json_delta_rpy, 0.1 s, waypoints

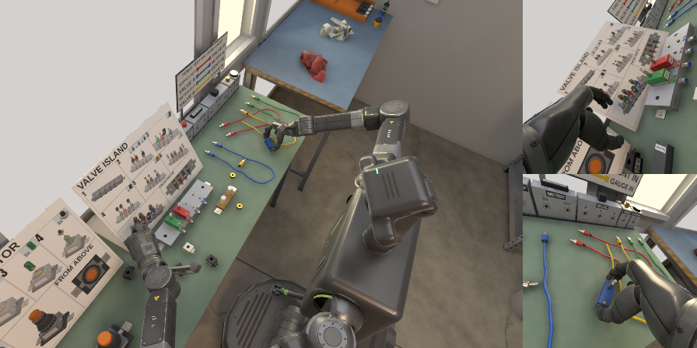R 418 -506 32, 16 21 -97, 79 -61 0, 60, tips 15 9 124, 23 84 126, 6 84 126, -10 40 66, -21 39 59. L 553 161 108, 51 -6 -86, -63 65 -42, 65, tips 15 -7 124, 23 -87 125, 7 -86 125, -10 -40 66, -22 -39 59. Base. Camera 195 440 1065, 14 -59 -79, -88 -44 17

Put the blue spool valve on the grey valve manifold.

{"right": {"position": {"x": -0.2, "y": -1.1, "z": -3.8}, "rotation": {"roll": -0.1, "pitch": 0.0, "yaw": -0.1}, "grip": 0.37, "thumb": {"thumb_x": 0.0, "thumb_y": 10.6, "thumb_z": 0.0}, "index": {"index_x": 0.0, "index_y": -11.4, "index_z": 0.0}, "middle": {"middle_x": 0.0, "middle_y": -8.6, "middle_z": 0.0}, "ring": {"ring_x": -0.1, "ring_y": 0.0, "ring_z": -0.4}, "little": {"little_x": 0.2, "little_y": 0.0, "little_z": 0.1}}, "left": {"position": {"x": -0.3, "y": 0.1, "z": 0.1}, "rotation": {"roll": -0.6, "pitch": 0.5, "yaw": 0.5}, "grip": 0.68, "thumb": {"thumb_x": 0.0, "thumb_y": 1.1, "thumb_z": 0.5}, "index": {"index_x": 0.8, "index_y": -0.6, "index_z": 0.0}, "middle": {"middle_x": -0.3, "middle_y": -0.7, "middle_z": -0.1}, "ring": {"ring_x": 0.0, "ring_y": 0.1, "ring_z": -0.1}, "little": {"little_x": 0.2, "little_y": 0.1, "little_z": 0.0}}, "base": {"forward": -0.3, "left": 0.1, "turn_left": 0.0}}
